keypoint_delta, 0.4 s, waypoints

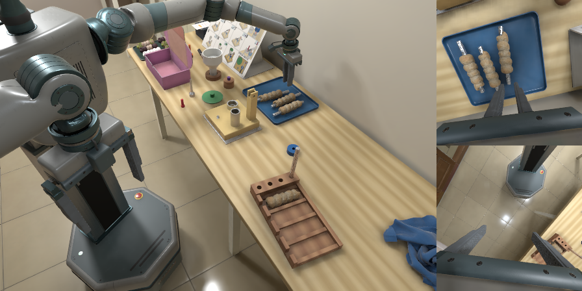R -220 475 319, 0 100 0, 56 0 83, 128. L 306 794 1173, 9 100 3, -38 0 93, 26. Base. Camera 872, -2 72 69, 100 3 0

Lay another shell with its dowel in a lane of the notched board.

R500500500500500500500500500 L504555498502499502501499502 B500500500
